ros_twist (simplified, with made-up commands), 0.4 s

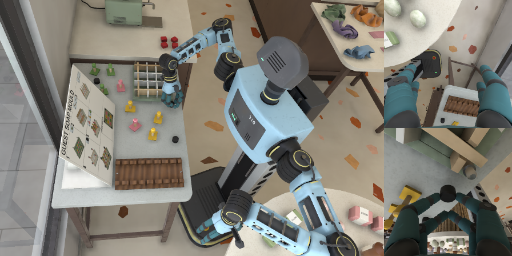R 230 -339 907, -7 37 -93, -98 -19 0, 23, tips 19 -20 130, 19 20 131, -19 6 127, -19 -6 126. L 345 296 1050, 0 0 -100, 100 -5 0, 112, tips 19 66 131, 19 -66 131, -19 -66 131, -19 66 131. Base. Camera 691 454 2031, -35 -46 -81, -90 41 16

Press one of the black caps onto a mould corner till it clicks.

right_twist: {linear: {x: -0.028, y: -0.135, z: 0.154}, angular: {x: -0.01, y: -0.01, z: -0.88}}
right_gripper: {position: 0.009}
right_thumb: {thumb_x: 0.000, thumb_y: 0.000, thumb_z: 0.000}
right_index: {index_x: 0.000, index_y: 0.000, index_z: 0.000}
right_middle: {middle_x: 0.000, middle_y: 0.000, middle_z: 0.000}
right_ring: {ring_x: 0.000, ring_y: 0.000, ring_z: 0.000}
left_twist: {linear: {x: 0.000, y: 0.000, z: 0.000}, angular: {x: 0.00, y: 0.00, z: 0.00}}
left_gripper: {position: 0.112}
left_thumb: {thumb_x: 0.000, thumb_y: 0.000, thumb_z: 0.000}
left_index: {index_x: 0.000, index_y: 0.000, index_z: 0.000}
left_middle: {middle_x: 0.000, middle_y: 0.000, middle_z: 0.000}
left_ring: {ring_x: 0.000, ring_y: 0.000, ring_z: 0.000}
cmd_vel: {linear: {x: 0.000, y: 0.000}, angular: {z: 0.000}}
